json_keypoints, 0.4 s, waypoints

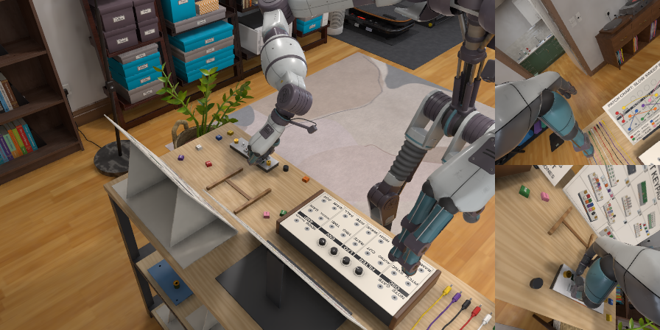R 607 -227 30, -10 -35 -93, 99 8 -13, 0, tips 24 44 133, 28 68 133, 9 55 79. L 771 488 483, 0 0 -100, -100 0 0, 119, tips 22 14 152, 30 -130 154, 6 -130 154. Base. Camera 1186 668 936, -38 -65 -66, -86 52 -1
{"right": {"points": [618.4, -184.7, 141.9, 596.9, -227.5, 31.4, 616.7, -225.8, 28.7], "thumb": [24.0, 44.1, 133.1], "index": [28.0, 68.4, 133.3], "middle": [8.8, 55.4, 79.0]}, "left": {"points": [770.6, 487.8, 602.6, 701.1, 487.7, 482.6, 840.1, 487.6, 482.6], "thumb": [21.5, 13.5, 151.9], "index": [29.9, -129.7, 153.6], "middle": [5.8, -130.2, 154.5]}, "base": [0.0, 0.0, 0.000]}

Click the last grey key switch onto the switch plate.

{"right": {"points": [619.2, -185.5, 142.9, 597.6, -228.3, 32.5, 617.8, -226.5, 29.7], "thumb": [24.9, 49.3, 130.7], "index": [28.0, 65.4, 133.3], "middle": [8.8, 55.4, 78.9]}, "left": {"points": [770.7, 487.4, 602.9, 701.2, 487.4, 482.9, 840.2, 487.3, 482.9]}, "base": [0.0, 0.1, 0.000]}
